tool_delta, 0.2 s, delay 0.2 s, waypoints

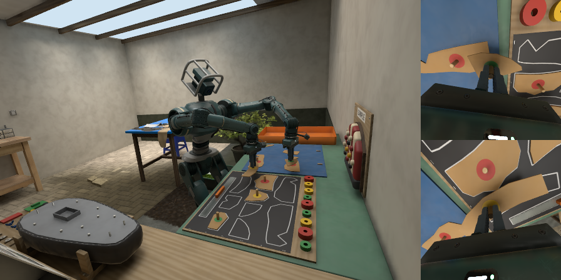R 198 464 1136, 0 100 0, -70 0 -71, 10. L 428 463 1182, -1 100 0, -68 0 -73, 10. Base. Camera 559, -3 25 97, 100 10 0

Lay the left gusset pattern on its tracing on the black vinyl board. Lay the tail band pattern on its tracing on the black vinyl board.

R500498500500500501490 L500499500499500501490 B493467447
